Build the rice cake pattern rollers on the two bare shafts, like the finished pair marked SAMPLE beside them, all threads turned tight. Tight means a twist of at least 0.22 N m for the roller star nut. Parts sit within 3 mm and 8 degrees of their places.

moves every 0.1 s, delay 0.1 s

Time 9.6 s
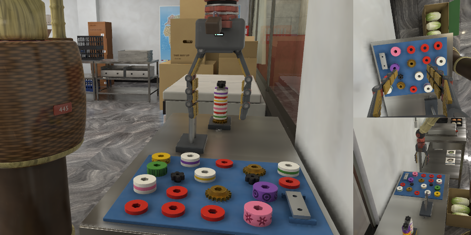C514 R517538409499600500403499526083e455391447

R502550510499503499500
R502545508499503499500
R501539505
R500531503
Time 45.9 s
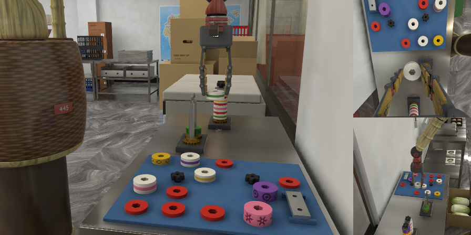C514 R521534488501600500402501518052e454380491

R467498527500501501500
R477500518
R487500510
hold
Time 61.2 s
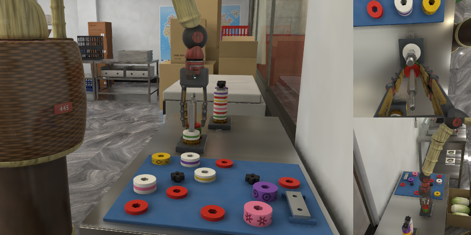C514 R512568513500600500402500518051e467403506

hold
R499497499
R499491499
R499483499
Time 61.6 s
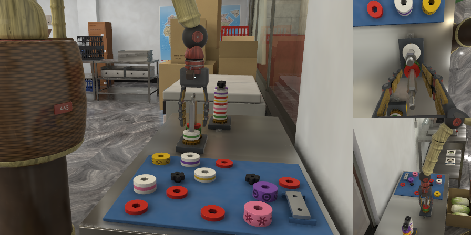C514 R512567513500600500402500518060e467403506

R498469500
R497457500
R498449499
R497448495
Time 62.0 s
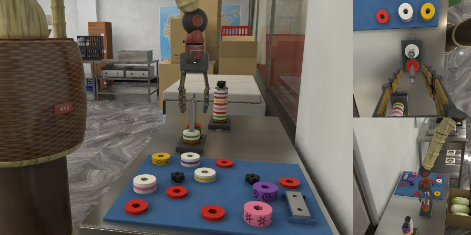C514 R511550513500600500402500518060e459389505

R497453483
R495464469500501500500
R493481456
R492494450500502501503
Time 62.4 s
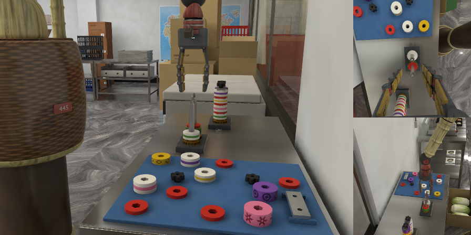C514 R510536504501600501402501519060e451379500

R491503448499502501503
R492507448499502500503
R491511449499502500503
R490514450499503500500
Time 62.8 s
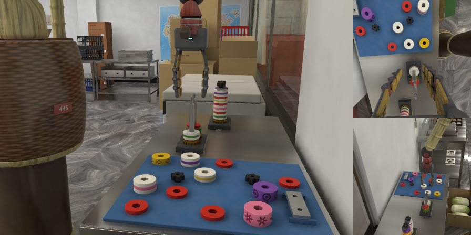C514 R506538479500600501402500522063e451379484

R491517451
R491518451499502500500
R492519451499502500500
R492519451499502500500
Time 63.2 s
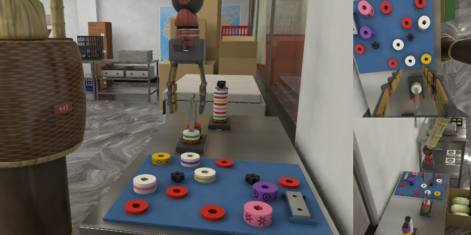C514 R503546458500600501403500525063e453385471

R491519451499503500500
R491519451
R491520451499502499500
R492520452499502499500
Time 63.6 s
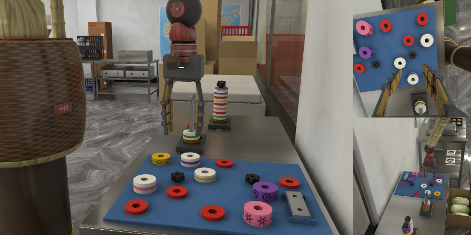C514 R500554439500600501404499528063e454391461

R492521455499503500500
R493522459
R494524469
R496523479
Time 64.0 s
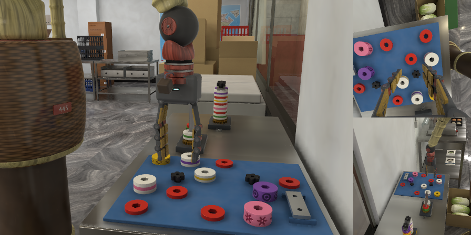C514 R497565420500600501405499531063e455402445

R497517490
R498511497
hold
R498501500
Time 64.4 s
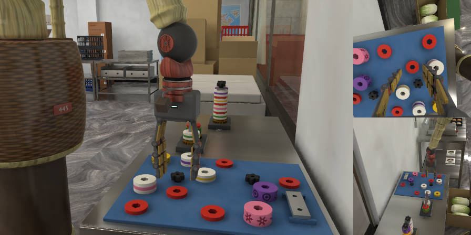C514 R496571417500600501405499531063e456407443

hold
hold
R499503500
R499509500
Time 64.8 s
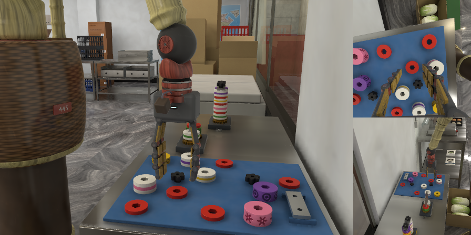C514 R496571417500600500405500531063e457407443

R499516500
R499519500
R498516501
R498509500500501499500
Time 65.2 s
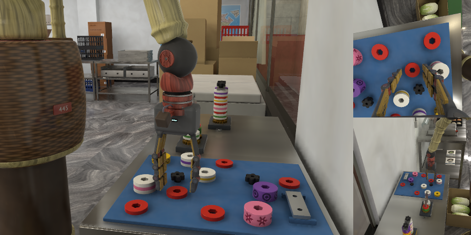C514 R496580417499600500405499531063e459414441

hold
R498499500
R499498500
R499499500500500500460
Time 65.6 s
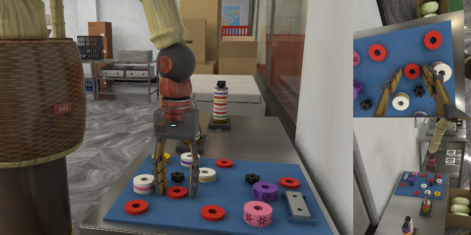C514 R496581417500600500405500532063e459415441

R499498500500500500460
R499498500500500500460
hold
hold
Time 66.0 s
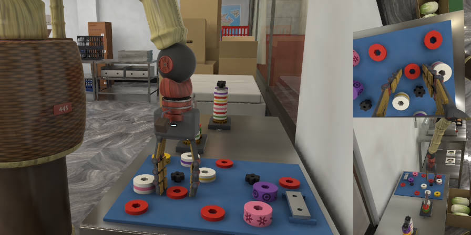C514 R496581417500600500405500532061e459415441

R499498500500500500460
R499498500500500500460
R499499499500500500490
R498499499500500500490
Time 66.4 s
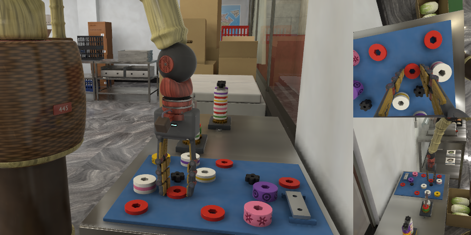C514 R496581417500600500405500532048e459415441

R498499500500500500490
R498497500
R499492500
R499484500
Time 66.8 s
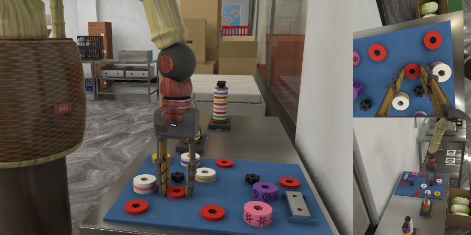C514 R496580417500600500405500532047e459415441

R499471504
R500461511500499500500
R502461524
R503468537500498500500
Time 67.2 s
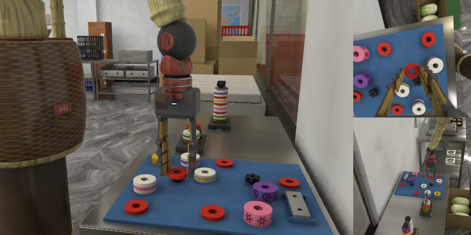C514 R497568420500600500405500531047e456405444

R505473545500498500500
R507474546501498500500
R506475545501497500500
R505475545501497500500
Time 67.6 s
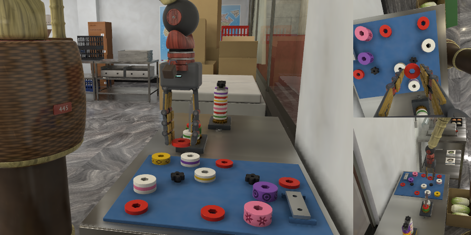C514 R500555442500600499404501527047e455392461

R505475545501498500500
R505474545501498500500
R505474545501498500500
R505475546501498500500
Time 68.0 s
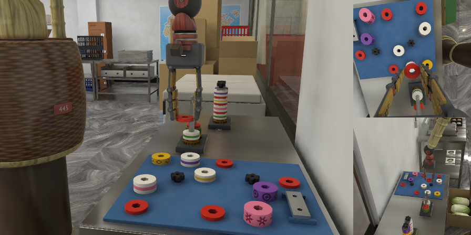C514 R503546459501600499403501525047e453385471

R505477546501498501500
R506480547501497501500
R506485549502497500500
R506490549
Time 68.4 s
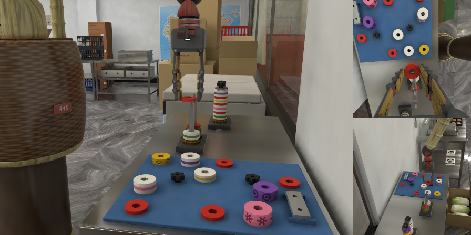C514 R506537480500600499402500521047e450379484

R505495544501498500500
R504499537
R502501525501499500500
R501500513
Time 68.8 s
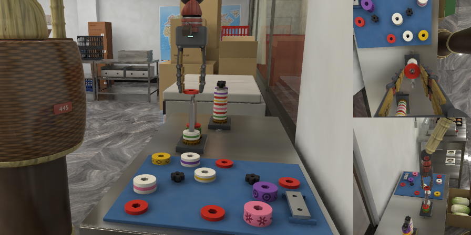C514 R509536498500600499402500519047e450378495

R500499504
hold
R498498500
hold
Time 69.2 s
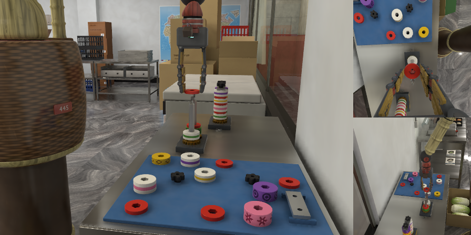C514 R509536499500600500402500519047e451378496

hold
hold
R499503499
R499509499
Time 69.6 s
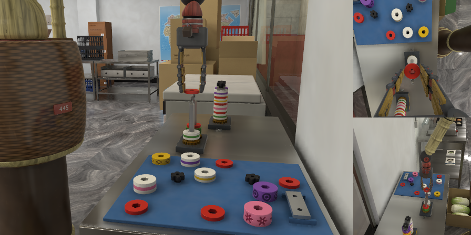C514 R509536500500600500402500519047e450378496

R499516500
R498519500
R499516500500499499500
R499512500
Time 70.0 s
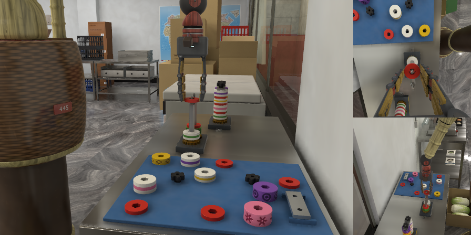C514 R509545500500600500402500518047e455384497

R498514499
R499521499
R499529500
R499534500
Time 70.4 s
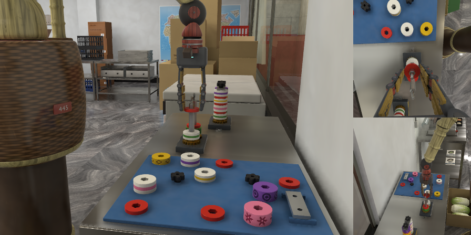C514 R509552500500600500402500518047e459389497

R499533500
R499527500
R499517500
R499509500
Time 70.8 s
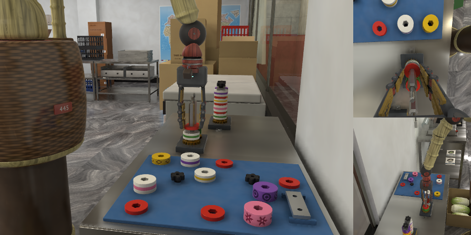C514 R509566500500600500402500518047e465400497

hold
hold
R499499499500500500513
hold
hold
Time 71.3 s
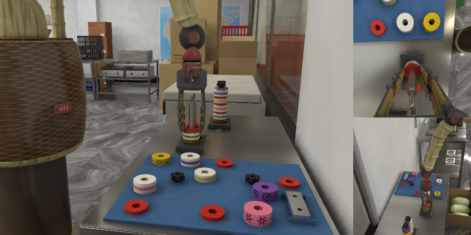C514 R509568500500600500402500518047e467402497

hold
hold
R498498500
R498497500
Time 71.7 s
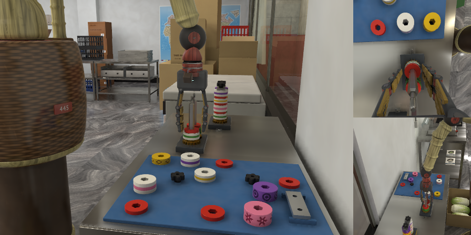C514 R509568500500600500402500518060e467402497

R498491500
R498482500
R498468500
R498457499
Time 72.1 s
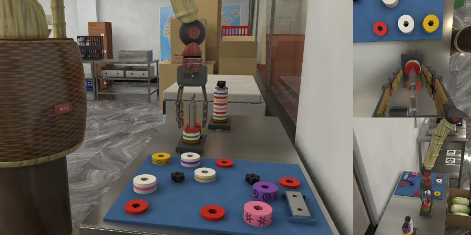C514 R509563500500600500402500518060e465399497

R499449499
R498447497
R502453486
R505464473500498501507
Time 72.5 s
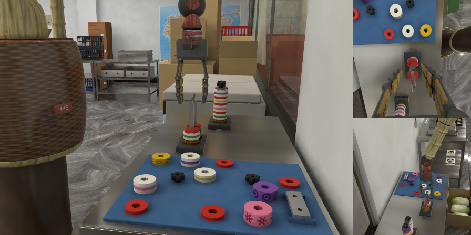C514 R509542499501600500402501518060e455384496

R510482460500497501500
R512499452500497501500
R512510449500497500500
R512512449499496500500
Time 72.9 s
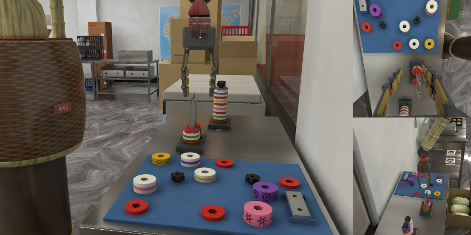C514 R515538478500600501401500513060e454382484

R511512450499496500500
R511513450499496499500
R510514450499497499500
R510514450499497499500
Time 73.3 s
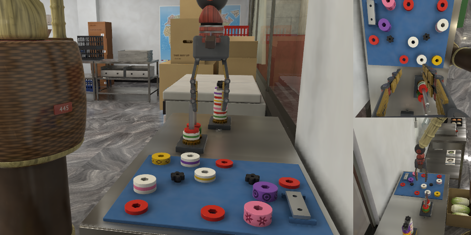C514 R520544456500600501400500508067e459389472

R512513449499496499500
R512514449499496500500
R511514450499497500500
R511514450499497499500
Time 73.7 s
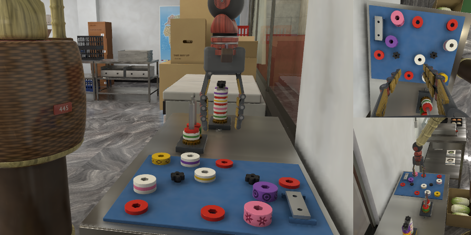C514 R525550437499600501400499503067e462396462

R512513450499496499500
R511514450499496499500
R511513450499497499500
R511514451499497499500
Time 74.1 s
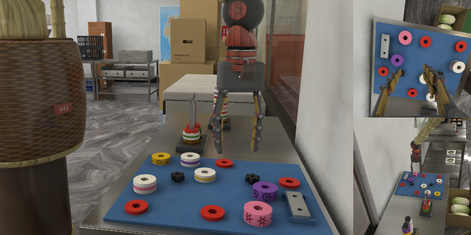C514 R530557415500600501400500497067e466407450

R511515453499496499500
R510518456499497500500
R507520465499498500500
R504521477499499499500
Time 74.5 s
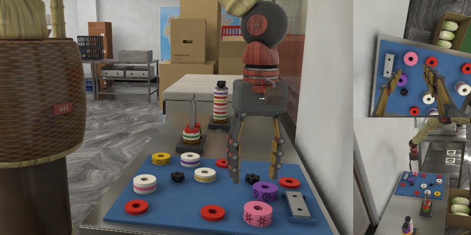C514 R535564395499600501400499493067e468422438

R502517488
R500511496
hold
R498500501
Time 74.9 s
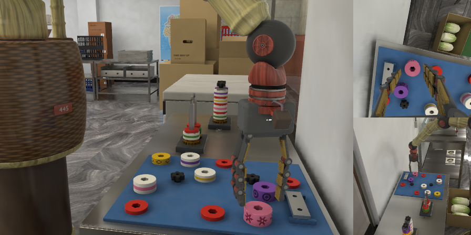C514 R536572391500600500400500492067e469432434

hold
hold
R499502500
R499505500
